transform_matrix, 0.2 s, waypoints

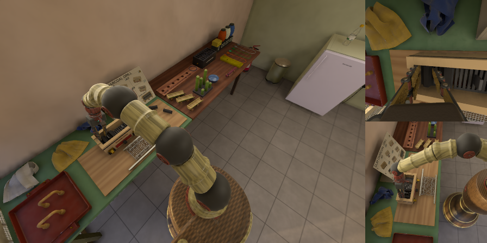R 745 234 120, -5 25 -97, 17 -95 -26, 34. Base. Camera 36 147 953, 43 -38 -82, -66 -76 1
matrix: 0.984 0.174 -0.049 0.745 0.180 -0.950 0.254 0.234 -0.002 -0.259 -0.966 0.120; gripper: 0.034
base: 0.000 0.000 0.000

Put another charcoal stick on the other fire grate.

matrix: 0.982 0.181 -0.049 0.745 0.188 -0.948 0.259 0.226 0.001 -0.263 -0.965 0.150
